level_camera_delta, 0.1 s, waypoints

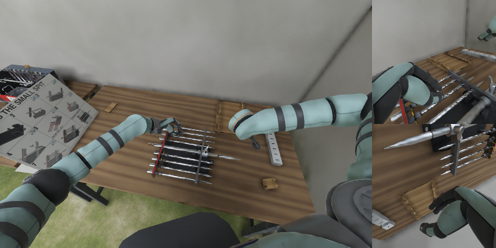R 250 477 416, 75 40 52, -64 65 42, 30, tips 13 18 104, 17 61 105, 4 61 105. L -26 536 415, 60 78 -17, -40 11 -91, 3, tips 13 -31 105, 18 -47 105, 3 -47 105. Base. Camera 681, 1 75 66, 100 -1 0

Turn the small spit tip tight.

R494502500513557557501t500500500i499501500m500501500 L500500500501499499501t500500499i499499500m500500501 B500500500
